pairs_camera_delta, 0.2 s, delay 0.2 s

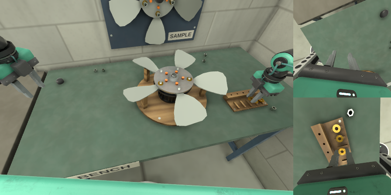R 502 1 639, -1 64 77, 11 76 -64, 24. L -376 -28 450, 0 64 77, 30 -73 61, 40. Base. Head 3 50. Camera 532, 0 -64 -77

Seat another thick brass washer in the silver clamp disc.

R: position x=-62 y=-61 z=-49 rotation rx=+0.1 ry=-9.0 rz=-10.8 grip=-23 | L: position x=-1 y=+0 z=+0 rotation rx=+0.0 ry=+0.1 rz=-0.1 | base forward=+0 left=+0 turn_left=+0.0 | head pan=-0.2 tilt=+0.0
